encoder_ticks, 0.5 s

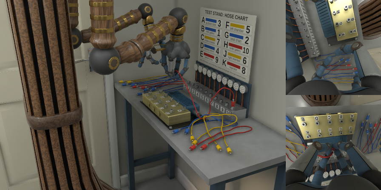R joints 12 -7 -35 116 5 -103 -18, 454 -14 1032, 5 18 -98, 74 65 16, 8, tips 0 -13 178, 13 0 178, 0 14 178, -15 0 178. L joints 9 -12 -4 121 18 -101 27, 472 178 1038, 14 -31 -94, -89 -45 2, 17, tips 0 19 163, 146 0 158, 0 -18 163, -144 0 160. Torso joints 678. Camera -202 -1204 1485, 35 86 -38, 92 -39 -3
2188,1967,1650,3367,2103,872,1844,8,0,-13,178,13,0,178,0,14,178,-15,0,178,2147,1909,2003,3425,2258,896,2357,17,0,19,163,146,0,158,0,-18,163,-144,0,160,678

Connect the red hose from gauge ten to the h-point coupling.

2125,2014,1592,3263,1993,862,1906,0,0,17,156,-27,0,146,0,-26,146,25,-1,146,2152,1859,1989,3458,2105,929,2518,17,0,18,162,146,0,158,0,-19,163,-147,0,157,678
